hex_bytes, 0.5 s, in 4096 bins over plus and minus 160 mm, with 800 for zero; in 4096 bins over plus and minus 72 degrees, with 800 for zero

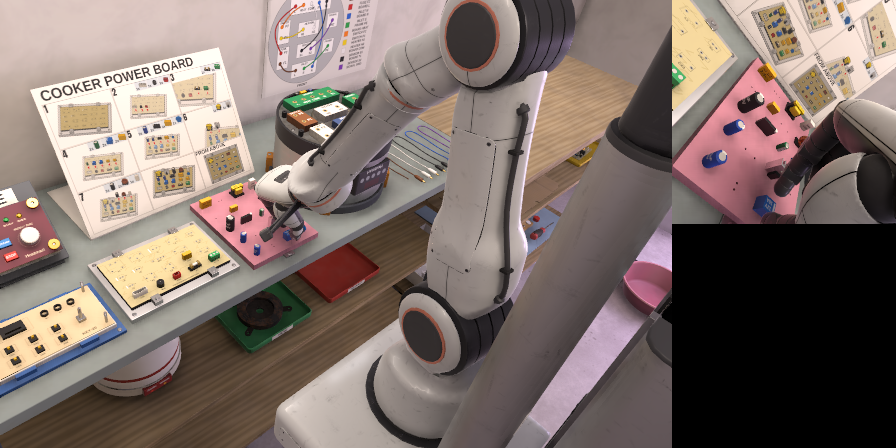R 9 745 871, 24 93 28, -66 -5 75, 8, tips 21 46 177, 22 87 178, 9 62 105, -14 57 94, -30 55 84. Base. Camera 780, 9 64 77, 99 -15 0

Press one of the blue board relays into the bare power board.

8307F785B800800800F14800800800800800800800800800800800800800800800800800800
